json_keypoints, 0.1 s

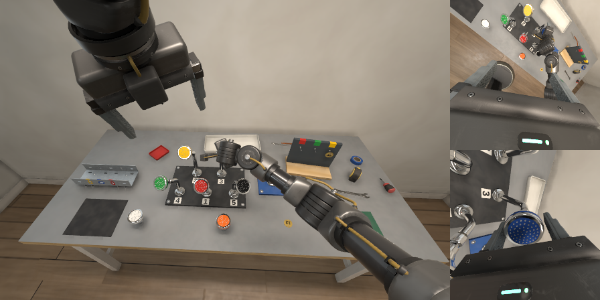R 702 39 254, 69 13 -71, 61 43 67, 74. L 377 112 670, 38 0 -93, 44 -88 18, 110. Base. Head 3 45. Camera 132 4 839, 71 3 -70, 5 -100 0
{"right": {"points": [618.8, 24.1, 339.8, 673.2, 19.2, 223.1, 730.1, 59.8, 285.7]}, "left": {"points": [332.2, 112.1, 781.3, 406.1, 54.8, 682.0, 348.5, 168.9, 658.3]}, "base": [0.0, 0.0, 0.000], "head": [0.048, 0.778]}

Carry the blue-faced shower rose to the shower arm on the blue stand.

{"right": {"points": [618.8, 25.2, 339.5, 667.9, 45.8, 222.2, 735.7, 35.3, 286.2]}, "left": {"points": [332.1, 112.2, 781.3, 406.0, 54.9, 681.9, 348.4, 169.0, 658.3]}, "base": [-0.1, 0.0, 0.000]}
